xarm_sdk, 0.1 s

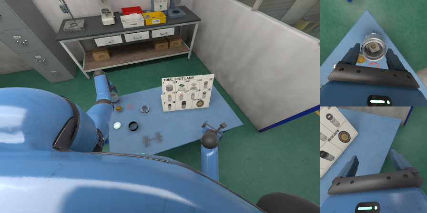R 452 -237 160, 70 -30 -64, -39 -92 0, 94. L 520 608 99, 1 -1 -100, 96 -30 1, 76. Base. Camera 96 22 849, 50 16 -85, 31 -95 0
right.set_servo_cartesian([452.2, -236.6, 159.8, -180.0, -49.9, -22.9])
right.set_gripper_position(850)
left.set_servo_cartesian([520.4, 607.9, 99.1, 179.5, 0.5, 72.8])
left.set_gripper_position(692)
base.move(0.0, 0.0, 0.0)

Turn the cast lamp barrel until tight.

right.set_servo_cartesian([452.0, -236.7, 159.6, -180.0, -49.9, -22.9])
left.set_servo_cartesian([521.3, 607.7, 99.8, 179.5, 0.5, 101.2])
base.move(0.0, 0.2, 0.0)
